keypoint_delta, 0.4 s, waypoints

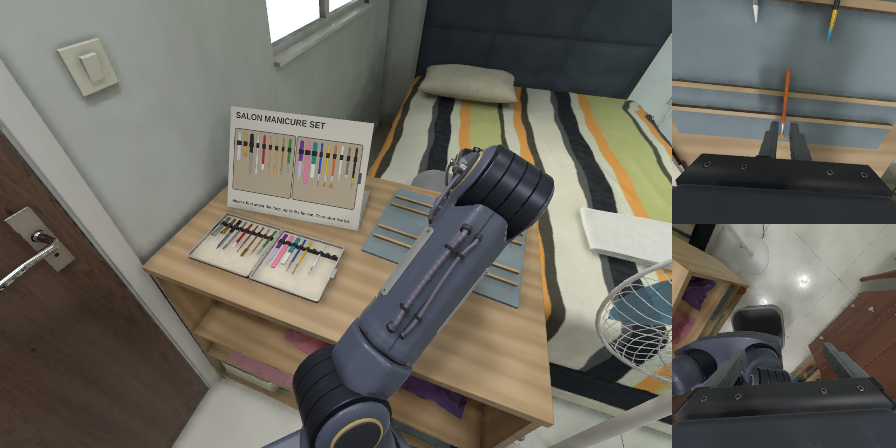R 349 338 -218, 0 100 0, 39 0 -92, 110. L 277 602 535, -7 99 -13, 89 0 -45, 15. Base. Head 67 44. Camera 660, 0 70 72, 100 0 0

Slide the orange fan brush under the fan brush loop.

L497526499503500500503500501 B500500500
